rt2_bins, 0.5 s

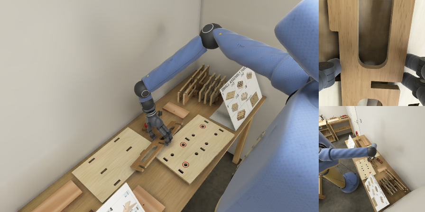R 691 -94 41, -34 -1 -94, -92 -19 33, 85, tips 0 -54 176, 15 53 178, -15 54 178. Base. Camera 45 472 1083, 56 -49 -67, -70 -72 -5

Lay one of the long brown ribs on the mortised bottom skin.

0 127 148 148 125 122 117 138 128 128 128 128 127 128 128 127 128 128 128 128
